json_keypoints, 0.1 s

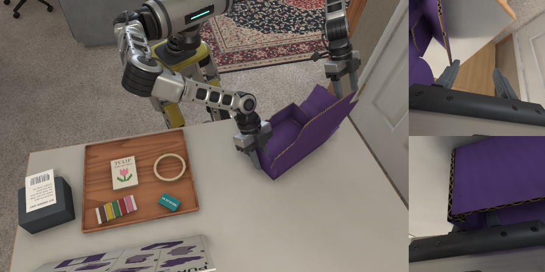R 563 -99 24, 54 0 -84, 0 100 0, 26. L 565 262 113, 55 0 -84, 0 100 0, 65. Base. Camera 858 -523 822, -49 35 -80, 59 80 -2
{"right": {"points": [498.2, -99.8, 125.1, 563.2, -122.0, 24.1, 563.1, -76.5, 24.3]}, "left": {"points": [499.4, 262.1, 213.0, 565.5, 304.8, 112.9, 565.3, 219.5, 112.7]}, "base": [0.0, 0.0, 0.000]}

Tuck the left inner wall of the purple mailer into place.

{"right": {"points": [499.0, -100.6, 117.0, 564.7, -122.9, 16.5, 564.6, -77.4, 16.6]}, "left": {"points": [500.5, 234.3, 226.2, 566.4, 277.0, 125.9, 566.2, 191.6, 125.7]}}
